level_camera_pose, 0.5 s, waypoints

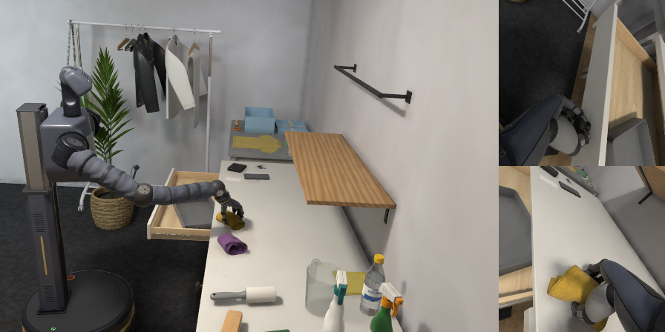R -36 917 1730, 0 100 0, 66 0 75, 40, tips 15 23 123, 21 77 125, 4 79 125, -12 77 121, -28 79 109. L -439 1012 2121, 94 28 -19, 6 -69 -72, 16, tips 14 -32 123, 20 -62 124, 5 -64 125, -13 -62 122, -27 -63 110. Base. Camera 1042, 2 35 94, 100 -6 0
R491729682500600500566500575040t500500500i500500500m500500500r500500500l500500500 L390753780594528481506431428016t500500500i500500500m500500500r500500500l500500500 B500500500

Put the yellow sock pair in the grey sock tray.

R491729683500600500566500575050t500494501i500502500m500501500r500502500l501501500 L390754781594529481507431428001t503468486i500516495m500514492
